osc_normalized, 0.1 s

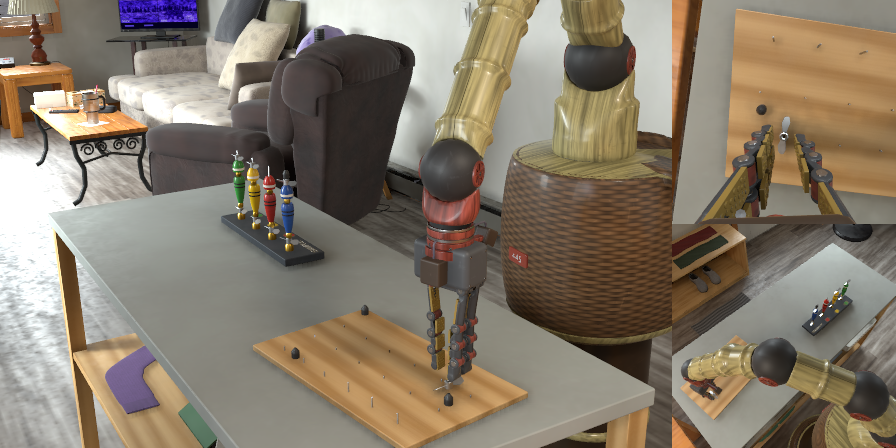R 578 377 57, 0 -1 -100, 39 -92 0, 24. Base. Camera 1149 1339 628, -37 -88 -31, -92 39 -3

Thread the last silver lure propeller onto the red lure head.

[0.002, 0.001, -0.037, 0.000, 0.000, 0.000, 0.63, 0.000, 0.000, 0.000]
